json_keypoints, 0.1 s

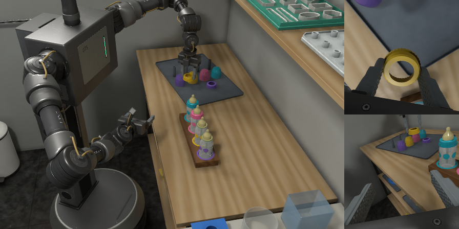R 334 -16 964, -1 98 -20, 100 1 0, 88. L 407 413 941, 0 0 -100, 99 -12 0, 52. Base. Camera 854 -1061 1855, -27 75 -61, 94 35 1
{"right": {"points": [335.1, -133.4, 988.4, 280.0, -16.4, 964.0, 388.0, -15.3, 964.4]}, "left": {"points": [407.4, 412.2, 1061.4, 443.3, 408.5, 941.4, 371.4, 417.0, 941.4]}, "base": [0.0, 0.0, 0.000]}

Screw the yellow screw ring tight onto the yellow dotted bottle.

{"right": {"points": [335.2, -133.7, 988.4, 280.1, -16.7, 964.0, 388.0, -15.6, 964.5]}, "left": {"points": [432.5, 363.0, 1085.2, 464.0, 365.9, 965.2, 400.7, 361.2, 965.3]}}
